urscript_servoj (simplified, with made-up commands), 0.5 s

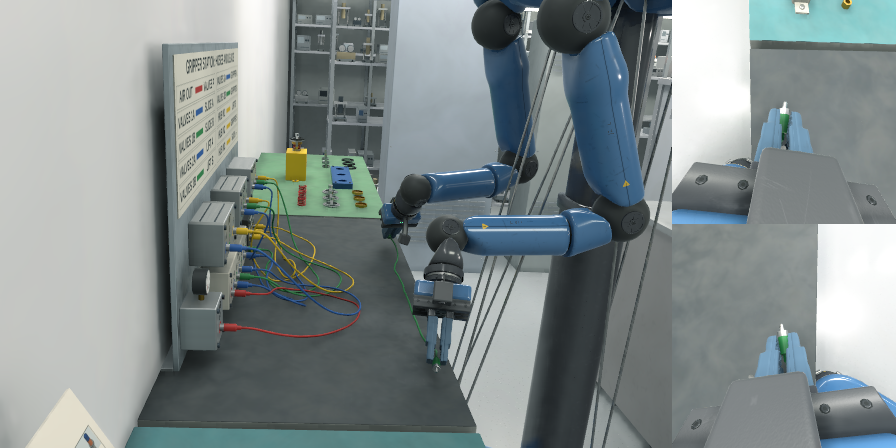R joints -24 -27 115 -44 -98 100, 283 -294 42, 15 -70 -70, -98 -21 0, 11. L joints 1 -29 117 -44 -79 82, 285 371 43, 15 69 -71, 98 -21 0, 11. Torso joints 782. Base. Camera 509 1245 529, -5 -96 -29, -100 4 5
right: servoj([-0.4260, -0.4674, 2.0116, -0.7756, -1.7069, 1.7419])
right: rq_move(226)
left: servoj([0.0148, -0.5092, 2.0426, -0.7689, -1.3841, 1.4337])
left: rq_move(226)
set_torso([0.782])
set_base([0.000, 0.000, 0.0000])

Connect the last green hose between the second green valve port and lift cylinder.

right: servoj([-0.6464, -0.3562, 2.0795, -0.8046, -1.7558, 1.5369])
right: rq_move(255)
left: servoj([-0.1319, -0.4792, 2.1880, -0.7168, -1.3857, 1.1731])
left: rq_move(255)
